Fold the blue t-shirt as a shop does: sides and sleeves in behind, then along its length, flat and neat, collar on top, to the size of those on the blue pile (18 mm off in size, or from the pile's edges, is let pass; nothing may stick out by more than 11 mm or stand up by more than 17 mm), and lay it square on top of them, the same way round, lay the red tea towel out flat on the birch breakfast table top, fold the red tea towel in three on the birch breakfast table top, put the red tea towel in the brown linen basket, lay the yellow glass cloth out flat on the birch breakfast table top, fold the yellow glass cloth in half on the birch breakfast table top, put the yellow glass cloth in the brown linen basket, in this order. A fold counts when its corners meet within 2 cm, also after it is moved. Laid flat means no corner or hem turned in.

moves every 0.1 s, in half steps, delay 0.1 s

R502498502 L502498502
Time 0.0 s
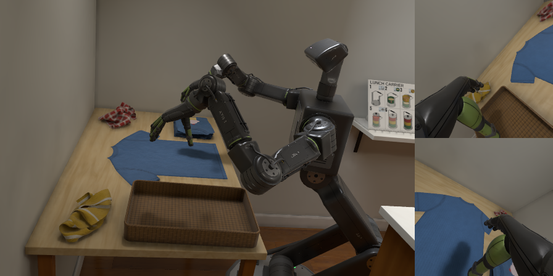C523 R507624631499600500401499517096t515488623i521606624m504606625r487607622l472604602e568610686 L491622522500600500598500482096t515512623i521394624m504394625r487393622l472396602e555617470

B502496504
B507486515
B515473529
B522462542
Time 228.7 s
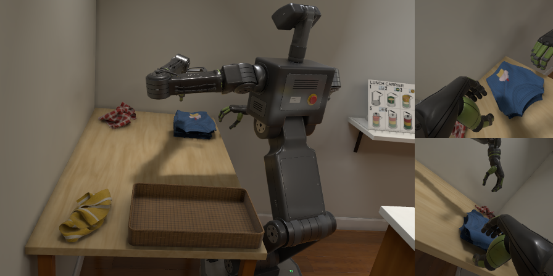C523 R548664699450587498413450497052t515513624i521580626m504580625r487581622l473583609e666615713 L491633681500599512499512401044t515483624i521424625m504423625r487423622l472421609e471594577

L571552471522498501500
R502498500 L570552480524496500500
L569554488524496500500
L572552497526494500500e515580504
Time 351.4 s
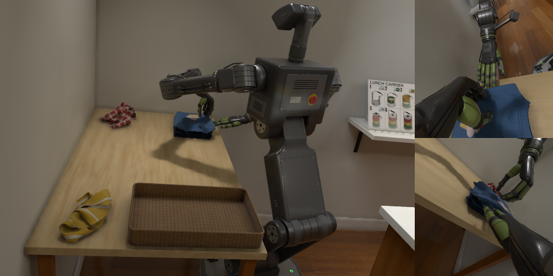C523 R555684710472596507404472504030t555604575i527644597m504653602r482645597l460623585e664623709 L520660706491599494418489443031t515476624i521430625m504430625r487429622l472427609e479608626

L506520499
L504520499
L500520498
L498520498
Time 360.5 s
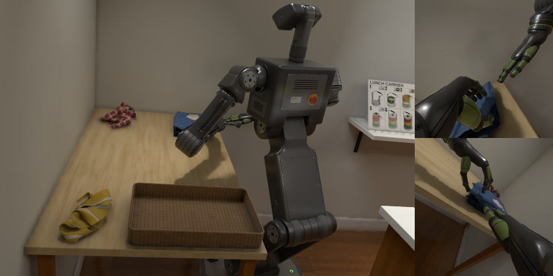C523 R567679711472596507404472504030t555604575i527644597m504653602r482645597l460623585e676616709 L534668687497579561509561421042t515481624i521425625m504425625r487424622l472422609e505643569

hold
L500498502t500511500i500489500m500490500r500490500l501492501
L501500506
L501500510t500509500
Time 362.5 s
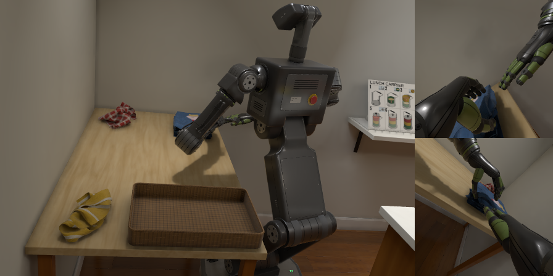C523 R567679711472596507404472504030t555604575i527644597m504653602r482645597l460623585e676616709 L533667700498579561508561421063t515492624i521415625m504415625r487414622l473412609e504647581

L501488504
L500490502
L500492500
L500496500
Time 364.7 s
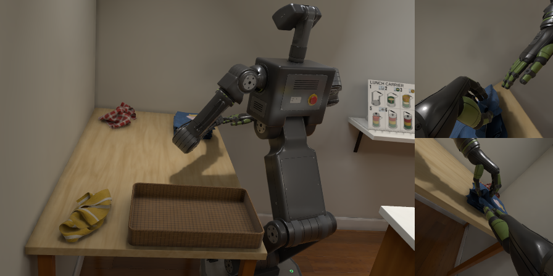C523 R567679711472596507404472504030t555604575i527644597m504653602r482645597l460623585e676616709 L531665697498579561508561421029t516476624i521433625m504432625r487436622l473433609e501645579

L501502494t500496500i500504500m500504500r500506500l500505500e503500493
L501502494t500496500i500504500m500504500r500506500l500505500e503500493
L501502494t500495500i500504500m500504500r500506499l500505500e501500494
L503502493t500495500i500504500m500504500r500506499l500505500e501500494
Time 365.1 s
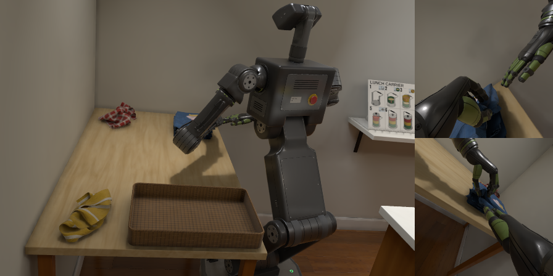C523 R567679711472596507404472504030t555604575i527644597m504653602r482645597l460623585e676616709 L531666696498579561508561421020t515471624i521438625m504436625r487443622l473439609e502645578

L501502492t500495500i500504500m500505500r500506500l500505500e501500494
L501502492t500495500i500505500m500505500r500505500l500505500e503500493
L501502494t500495500i500505500m500505500r500505500l500505500e503500493
Lt500495500i500505500m500505500l500505500e502500498
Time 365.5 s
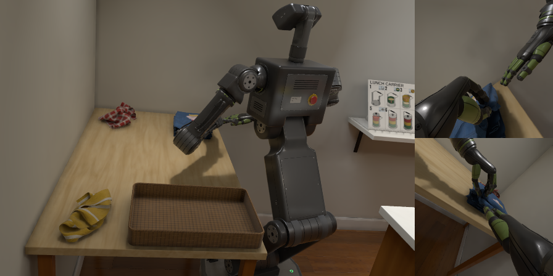C523 R567679711472596507404472504030t555604575i527644597m504653602r482645597l460623585e676616709 L531667695498579561508561421009t515466624i521442625m504441625r487450622l472445609e503645576

L502500498t500495500i500505500m500505500l500505500
Lt500494500i500505500m500506500
Lt499494499i500505499m500506499
Lt499493500i500505499m500507499
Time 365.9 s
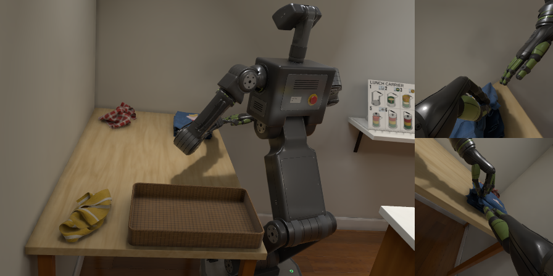C523 R567679711472596507404472504030t555604575i527644597m504653602r482645597l460623585e676616709 L531668695498579561508561421000t516461625i521448626m504446626r487453622l472451609e503645576

Lt499492499m500507498
Lt500492499
Lt501488496i499506498
Lt502474490i498513494m501511495
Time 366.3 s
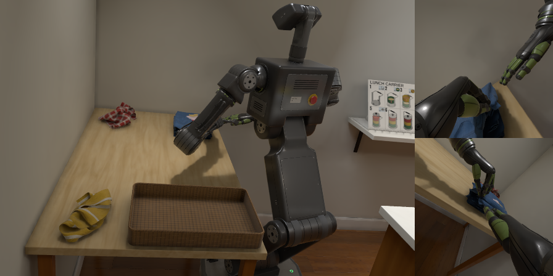C523 R567679711472596507404472504030t555604575i527644597m504653602r482645597l460623585e676616709 L531668695498579561508561421000t515460626i521450625m504447628r487453622l472451609e503645576

Lt504464483i497519491m501514493
L500496498t504463483i498519491m501515493
L498490500
L496484503t504467484m504513493
L493480505m501515492
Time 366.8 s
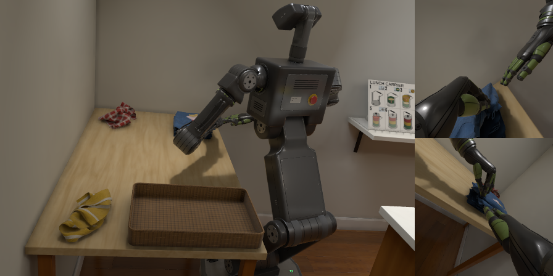C523 R567679711472596507404472504030t555604575i527644597m504653602r482645597l460623585e676616709 L531666695498579561509561421000t517455625i522448626m505447628r487453622l472451609e502644576

L489476508i497522490
L487472508
L489474508
L489478506m504513493
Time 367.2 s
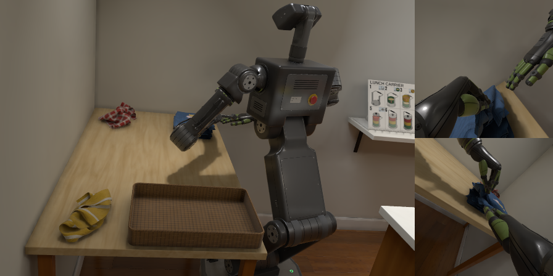C523 R567679711472596507404472504030t555604575i527644597m504653602r482645597l460623585e676616709 L528662697498579561508561421000t515454625i522449626m501449628r487453622l472451609e499642579

L489482506
L492486503
L496490501
L498494500
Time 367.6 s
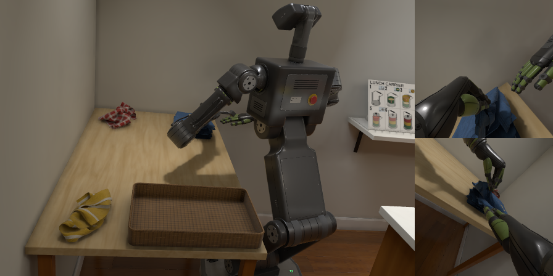C523 R567679711472596507404472504030t555604575i527644597m504653602r482645597l460623585e676616709 L526659698498579561508561421000t515454625i522449626m501449628r487453622l472451609e496640580

hold
hold
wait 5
R497492496500500498500 L498496500
R495488493 L494494503
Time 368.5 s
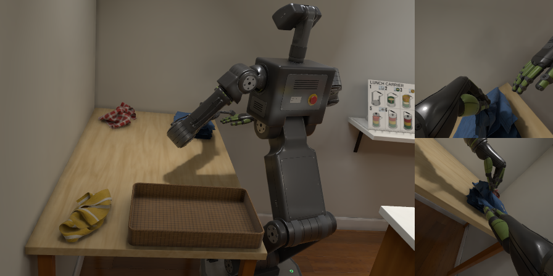C523 R567679711472596507404472504030t555604575i527644597m504653602r482645597l460623585e676616709 L526658698498579561508561421000t515454625i522449626m501449628r487453622l472451609e496640581

R491482491499500496500 L491490505
R488480490499500496500 L491488505
R484484488499500496500 L489488506
R480490489 L489488506e485490508
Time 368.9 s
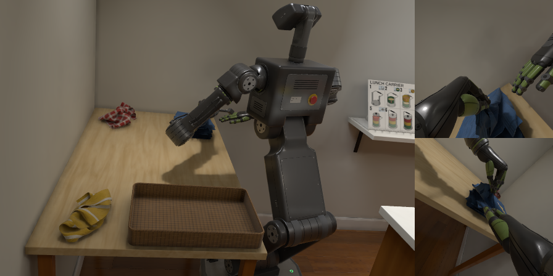C523 R565676709475597506403475504030t555604575i527644597m504653602r482645597l460623585e674615710 L524657700498579561508561421000t515454625i522449626m501449628r487453622l472451609e494639582

R476494491 L489486506e485488508
R476500491 L487488506e489490508
R477502493 L487488506e491490505
R479504493 L489488506e491492505
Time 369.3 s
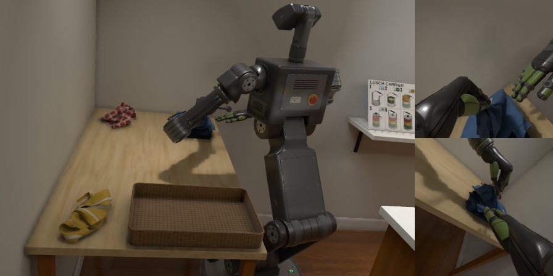C523 R560676708476597506403476504030t555604575i527644597m504653602r482645597l460623585e669617711 L521654702498579561508561421000t515454625i522449626m501449628r487453622l472451609e491637583

R481506495 L489488506e491492505
R485508496 L490492503e491492505
R490506497 L494494501e494494503
R494504499 L496494501e496496503
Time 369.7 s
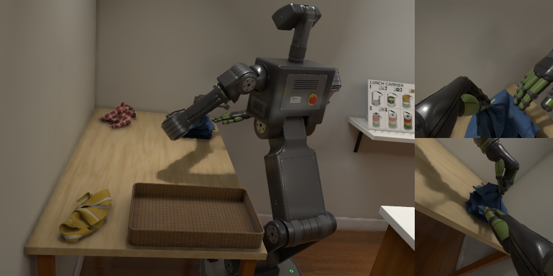C523 R556677707476597506403476504030t555604575i527644597m504653602r482645597l460623585e665619711 L518653703498579561508561421000t515454625i522449626m501449628r487453622l472451609e489635584

Le498498502
hold
R502498498
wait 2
R500500498
R498502498
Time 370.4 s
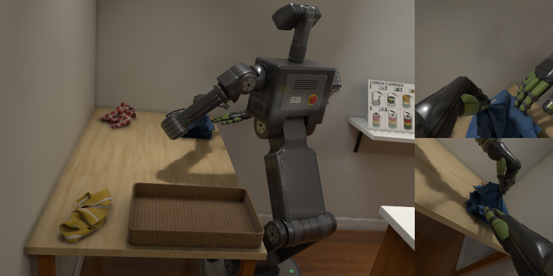C523 R555678707476597506403476504030t555604575i527644597m504653602r482645597l460623585e664620711 L518652703498579561508561421000t515454625i522449626m501449628r487453622l472451609e489634585

R496506499
R493508497
R493508497
R493508497
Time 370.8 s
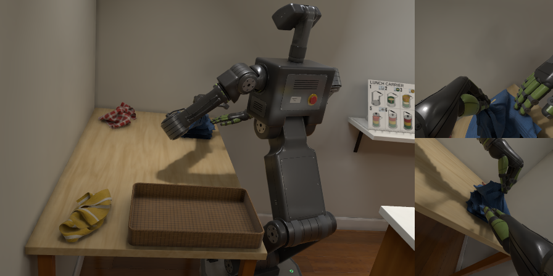C523 R554679707476597506403476504030t555604575i527644597m504653602r482645597l460623585e663621710 L518652703498579561508561421000t515454625i522449626m501449628r487453622l472451609e489635585

R494506499
R490502497
R488498498
R488498498
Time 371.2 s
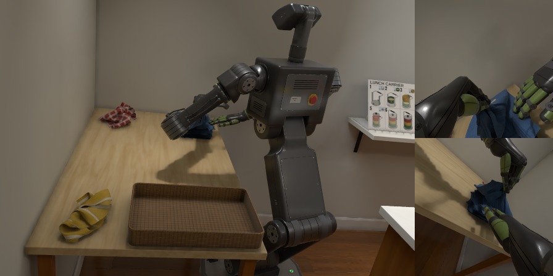C523 R552681706476597506403476504030t555604575i527644597m504653602r482645597l460623585e661622710 L518652703498579561508561421000t515454625i522449626m501449628r487453622l472451609e489635585

R490498497
R490498497
R488498498
R488498498
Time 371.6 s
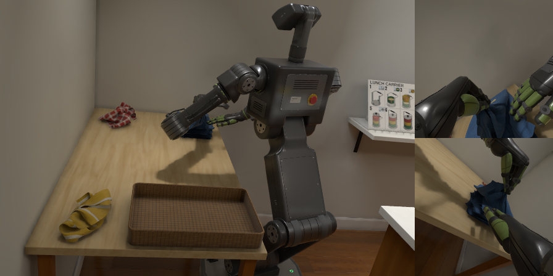C523 R549681706476597506403476504030t555604575i527644597m504653602r482645597l460623585e658623710 L518652703498579561508561421000t515454625i522449626m501449628r487453622l472451609e489635585

R490498499
R492498499
R493498497
hold
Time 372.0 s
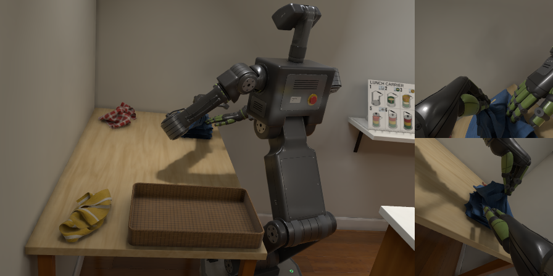C523 R547681706476597506403475504030t555604575i527644597m504653602r482645597l460623585e656623710 L518652703498579561508561421000t515454625i522449626m501449628r487453622l472451609e489635585

hold
R502498500
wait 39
R496496499
R494492499
R498482498
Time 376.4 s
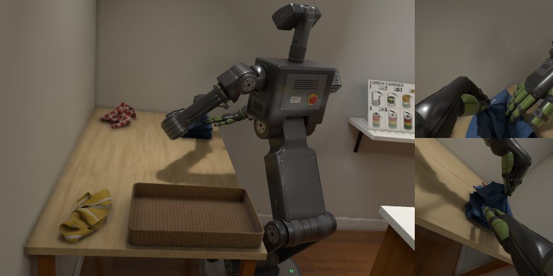C523 R546681706476597506403475504030t555604575i527644597m504653602r482645597l460623585e655623710 L518652703498579561508561421000t515454625i522449626m501449628r487453622l472451609e489635585

R506474499
R516474502
R525478502
R531484502
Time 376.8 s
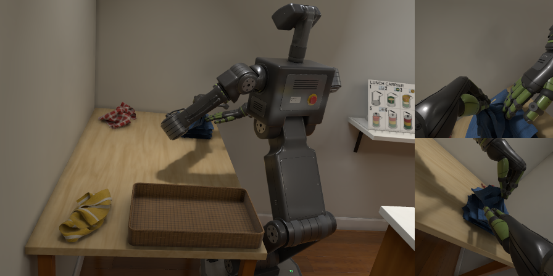C523 R547677706476597506403476504030t555604575i527644597m504653602r482645597l460623585e656621712 L518652703498579561508561421000t515454625i522449626m501449628r487453622l472451609e489634585

R533490503
R533492503
R533494505
R531496506
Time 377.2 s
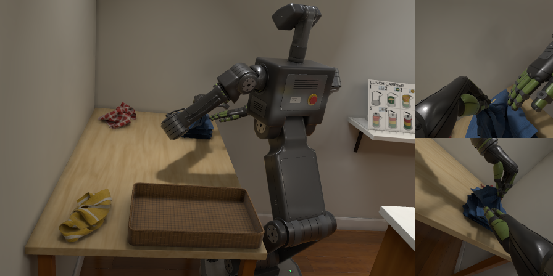C523 R552675707476597507403475504030t555604575i527644597m504653602r482645597l460623585e662618712 L518652703498579561508561421000t515454625i522449626m501449628r487453622l472451609e489635585

R531496508
R531496506
R533498507
R533502507
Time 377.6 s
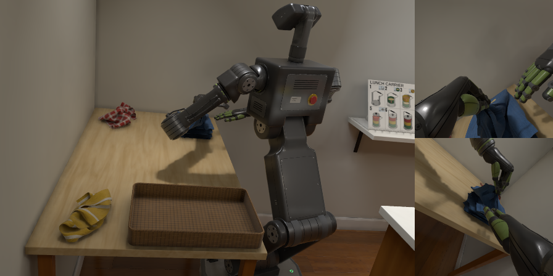C523 R559674709476597506403475504030t555604575i527644597m504653602r482645597l460623585e669616711 L518652703498579561508561421000t515454625i522449626m501449628r487453622l472451609e489634585

R531504506
R527506506
R523506505
R517504504
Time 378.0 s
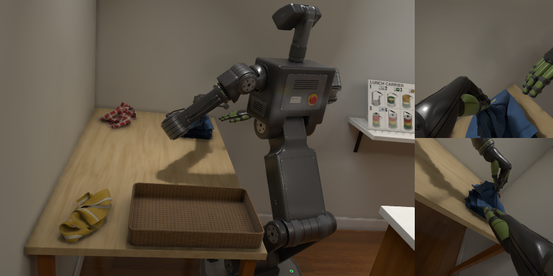C523 R566675710476597506403475504030t555604575i527644597m504653602r482645597l460623585e674614710 L518652703498579561508561421000t515454625i522449626m501449628r487453622l472451609e489634585

R512502502
hold
hold
hold
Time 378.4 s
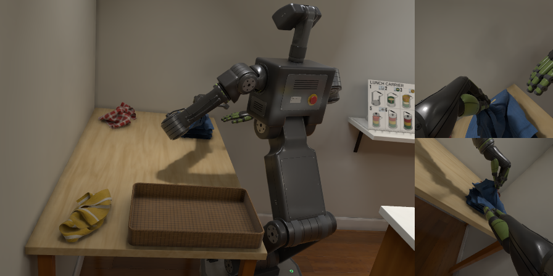C523 R569676711476597506403475504030t555604575i527644597m504653602r482645597l460623585e676613710 L518652703498579561508561421000t515454625i522449626m501449628r487453622l472451609e489634585

hold
R497498494
R491498491
R486498488
R484498488
